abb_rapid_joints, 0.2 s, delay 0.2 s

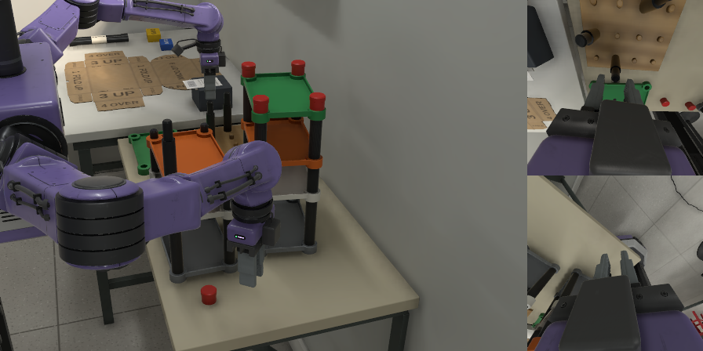R joints 141 71 32 127 71 89 -120, 401 -300 151, 0 0 -100, -64 -77 0, 22. L joints 123 63 42 73 -43 -92 18, 539 512 166, 0 0 -100, -19 -98 0, 38. Torso joints 709. Base. Camera 137 -1114 821, 29 83 -49, 95 -32 1
T_ROB_R: MoveAbsJ [141.1,71.3,32.3,126.7,70.6,89.5,-119.6], vmax, fine, tool0;
T_ROB_R: g_MoveTo 21.8;
T_ROB_L: MoveAbsJ [122.6,62.6,42.0,72.5,-42.5,-92.4,18.4], vmax, fine, tool0;
T_ROB_L: g_MoveTo 37.8;
Set_torso [708.8];
Set_base [0.0,0.0,0.0];

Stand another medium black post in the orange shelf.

T_ROB_L: MoveAbsJ [120.0,62.5,41.4,72.8,-44.2,-88.1,16.8], vmax, fine, tool0;
